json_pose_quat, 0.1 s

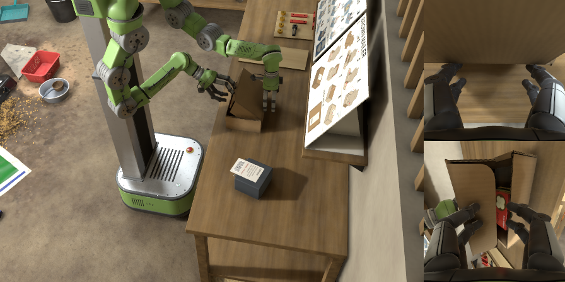R 419 -45 923, 81 -1 -58, -58 1 -81, 45, tips 18 -32 147, 18 29 147, -18 29 146, -18 -31 147. L 604 1 874, 6 1 -100, 0 100 1, 112, tips 18 64 147, 18 -65 147, -18 -64 147, -18 64 146. Base. Camera 728 -1455 2286, -18 63 -76, 97 23 -4
{"right": {"position": [0.419, -0.045, 0.923], "rotation": [0.323, -0.626, 0.632, -0.324], "gripper": 0.045, "thumb": [0.018, -0.032, 0.147], "index": [0.018, 0.029, 0.147], "middle": [-0.018, 0.029, 0.146], "ring": [-0.018, -0.031, 0.147]}, "left": {"position": [0.604, 0.001, 0.874], "rotation": [0.028, -0.001, 1.000, 0.003], "gripper": 0.112, "thumb": [0.018, 0.064, 0.147], "index": [0.018, -0.065, 0.147], "middle": [-0.018, -0.064, 0.147], "ring": [-0.018, 0.064, 0.146]}, "base": [0.000, 0.000, 0.000]}

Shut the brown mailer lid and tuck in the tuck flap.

{"right": {"position": [0.421, -0.046, 0.917], "rotation": [0.324, -0.629, 0.629, -0.322], "index": [0.018, 0.030, 0.147], "middle": [-0.018, 0.030, 0.147], "ring": [-0.018, -0.033, 0.148]}, "left": {"position": [0.600, 0.002, 0.886], "rotation": [0.025, -0.002, 1.000, -0.002], "index": [0.018, -0.064, 0.147], "ring": [-0.018, 0.064, 0.147]}}
